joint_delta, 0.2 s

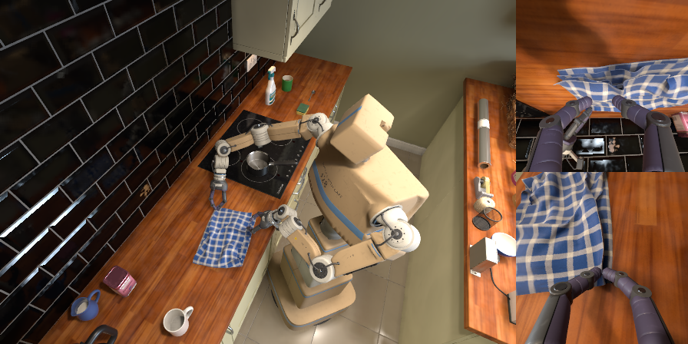R joints 56 37 -54 48 -63 8 126, 523 -287 935, 30 57 -76, 79 -60 -14, 0, tips 0 -8 147, 0 8 147. L joints 46 -3 -77 86 -29 -63 -11, 398 -126 966, 54 -42 -73, 61 79 -1, 28, tips 0 23 146, 0 -22 147. Torso joints 630. Camera 625 515 2165, -24 -60 -77, -94 34 3

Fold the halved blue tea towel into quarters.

R500500500501500500500500t500530482i500462474 L508505515483494515495501t500500500i500499500
